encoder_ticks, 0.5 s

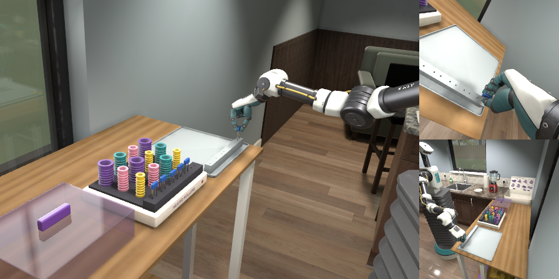R joints 32 48 54 43 -58 -7, 497 -661 83, 0 0 -100, 94 -34 0, 3, tips 15 36 124, 24 54 126, 6 55 125, -10 42 57, -22 41 52. Torso joints 459. Base. Camera 492 659 601, 8 -91 -40, -99 -12 7
2416,2594,2660,2538,1384,1967,3,15,36,124,24,54,126,6,55,125,-10,42,57,-22,41,52,459,0,0,2048

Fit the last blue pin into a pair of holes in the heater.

2379,2552,2877,2443,1255,2133,0,16,50,119,22,47,123,5,49,122,-10,44,55,-22,42,51,459,0,0,2048
